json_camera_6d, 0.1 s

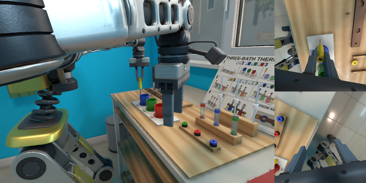R 86 52 369, 6 96 26, -48 26 -84, 68. L 16 -73 910, 5 96 26, 100 -6 1, 16. Base. Camera 325, -5 -96 -26
{"right": {"position": [0.086, 0.052, 0.369], "rotation": [0.876, 0.080, -0.476, -0.480, 0.257, -0.839], "gripper": 0.068}, "left": {"position": [0.016, -0.073, 0.910], "rotation": [-0.022, -0.262, 0.965, 0.998, -0.055, 0.008], "gripper": 0.016}, "base": [0.000, 0.000, 0.000]}

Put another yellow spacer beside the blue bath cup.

{"right": {"position": [0.086, 0.052, 0.369], "rotation": [0.876, 0.080, -0.476, -0.479, 0.258, -0.839], "gripper": 0.068}, "left": {"position": [0.016, -0.062, 0.913], "rotation": [-0.022, -0.262, 0.965, 0.998, -0.055, 0.008], "gripper": 0.010}, "base": [0.000, 0.000, 0.000]}
